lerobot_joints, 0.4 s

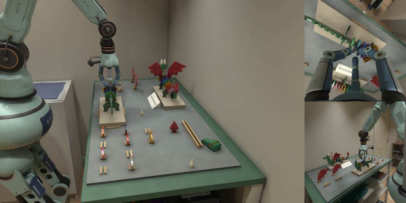R joints -7 12 124 -2 38 -86, 376 46 145, 0 -1 -100, -8 100 -1, 20, tips 0 -17 146, 16 9 147, -16 9 147. Torso joints 311. Base. Camera 449 -1037 514, 11 91 -39, 99 -11 1
{"j1.pos": -7.2, "j2.pos": 12.4, "j3.pos": 124.4, "j4.pos": -2.0, "j5.pos": 38.3, "j6.pos": -85.7, "grip.pos": 14, "thumb_x.pos": 0.0, "thumb_y.pos": -17.3, "thumb_z.pos": 145.9, "index_x.pos": 15.6, "index_y.pos": 9.2, "index_z.pos": 146.6, "middle_x.pos": -15.6, "middle_y.pos": 9.2, "middle_z.pos": 146.8, "t1.pos": 310.5, "forward.pos": 0.0, "left.pos": 0.0, "turn_left.pos": 0.0}

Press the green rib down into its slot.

{"j1.pos": -7.2, "j2.pos": 13.9, "j3.pos": 124.9, "j4.pos": -1.8, "j5.pos": 36.5, "j6.pos": -85.7, "grip.pos": 14, "thumb_x.pos": 0.0, "thumb_y.pos": -17.3, "thumb_z.pos": 146.9, "index_x.pos": 15.0, "index_y.pos": 9.3, "index_z.pos": 146.2, "middle_x.pos": -15.7, "middle_y.pos": 9.1, "middle_z.pos": 147.3, "t1.pos": 310.4, "forward.pos": 0.0, "left.pos": 0.0, "turn_left.pos": 0.0}
